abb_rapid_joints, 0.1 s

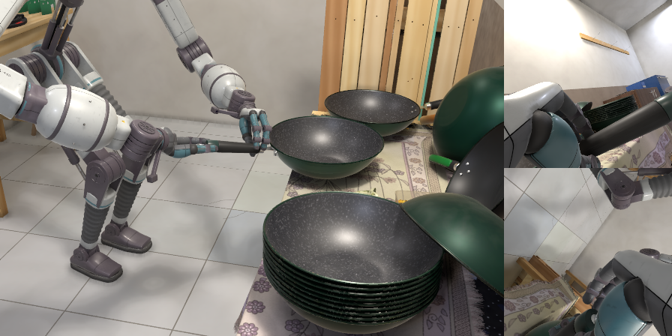R joints 66 68 -79 110 -24 30 -36, 549 -159 671, 70 69 -17, -70 63 -33, 44, tips 21 26 153, 30 90 155, 5 90 154. L joints 40 29 -42 100 -46 6 88, 656 -55 652, 42 -67 -61, -58 32 -75, 23, tips 22 -37 153, 29 -80 155, 6 -81 154. Torso joints 374. Base. Camera 1251 -1411 1347, -36 81 -46, 91 42 2
T_ROB_R: MoveAbsJ [66.5,68.1,-79.3,110.1,-23.9,30.4,-35.6], vmax, fine, tool0;
T_ROB_R: g_MoveTo 44.2;
T_ROB_R: Set_thumb [21.4,25.6,153.0];
T_ROB_R: Set_index [29.9,90.3,154.6];
T_ROB_R: Set_middle [5.4,90.2,154.5];
T_ROB_L: MoveAbsJ [40.1,29.4,-42.4,100.0,-46.2,5.6,87.9], vmax, fine, tool0;
T_ROB_L: g_MoveTo 22.8;
T_ROB_L: Set_thumb [21.6,-37.3,152.8];
T_ROB_L: Set_index [29.1,-80.1,154.7];
T_ROB_L: Set_middle [5.7,-81.0,154.3];
Set_torso [373.5];
Set_base [0.0,0.0,0.0];

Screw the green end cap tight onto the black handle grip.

T_ROB_R: MoveAbsJ [74.0,69.5,-86.8,114.2,-40.0,22.6,-30.0], vmax, fine, tool0;
T_ROB_R: g_MoveTo 43.9;
T_ROB_R: Set_thumb [21.2,25.4,153.0];
T_ROB_R: Set_index [30.0,91.0,154.5];
T_ROB_L: MoveAbsJ [40.2,29.4,-42.5,100.0,-46.1,5.5,88.0], vmax, fine, tool0;
T_ROB_L: g_MoveTo 8.0;
T_ROB_L: Set_thumb [25.3,-58.4,146.2];
T_ROB_L: Set_index [28.9,-65.8,150.4];
T_ROB_L: Set_middle [6.0,-75.8,152.1];
Set_base [0.0,-0.1,0.0];
